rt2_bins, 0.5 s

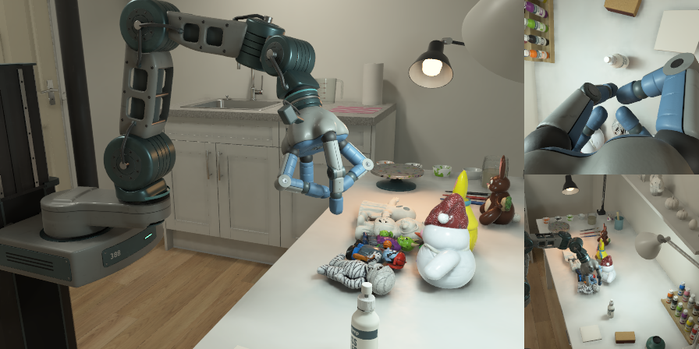R 657 -40 1002, 42 -31 -85, -61 60 -52, 2, tips 0 0 157, 21 0 124, 0 21 124, -21 0 124. Camera 854 -738 1244, -40 88 -26, 91 41 -2

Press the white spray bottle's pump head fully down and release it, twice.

0 124 131 130 128 128 128 253 128 128 128 128 128 128 128 128 128 128 128 128
